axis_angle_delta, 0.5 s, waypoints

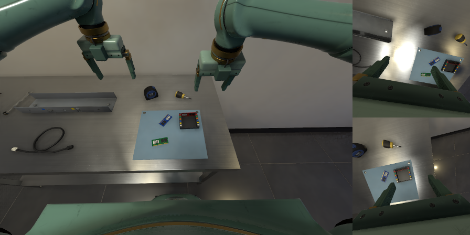R 473 -125 206, 18 0 -98, 2 -100 0, 86. L 530 209 217, 0 0 -100, 0 -100 0, 110. Camera 153 -1 476, 58 -1 -81, -2 -100 0

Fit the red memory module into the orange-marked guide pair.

right position: 1.9 6.0 -13.8; rotation: 0.07 -1.00 0.05 7.8
left position: 0.0 0.0 0.0
